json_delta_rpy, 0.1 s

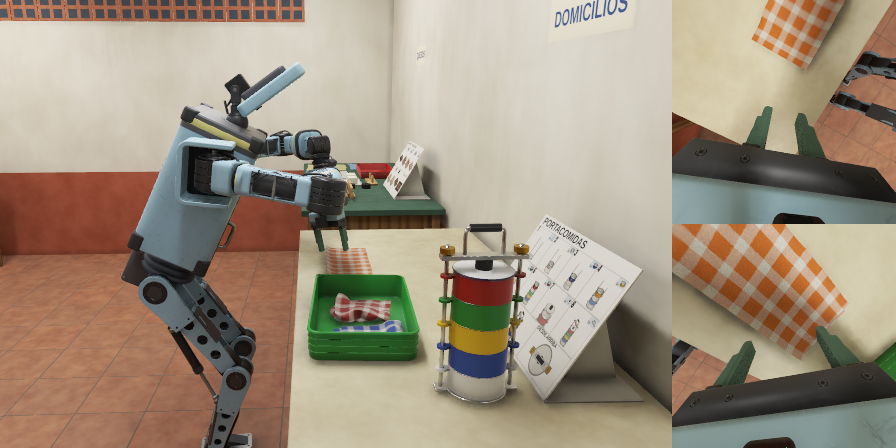R 407 -96 74, 19 -7 -98, 76 -63 19, 86. L 408 213 163, 12 -20 -97, -97 -22 -7, 33. Base. Camera 264 -1730 580, 9 96 -25, 100 -9 0

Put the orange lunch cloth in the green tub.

{"right": {"position": {"x": 3.1, "y": 4.0, "z": 0.6}, "rotation": {"roll": 0.2, "pitch": 0.7, "yaw": -3.6}}, "left": {"position": {"x": 1.1, "y": 8.0, "z": 6.1}, "rotation": {"roll": -1.4, "pitch": 1.0, "yaw": 1.0}}}
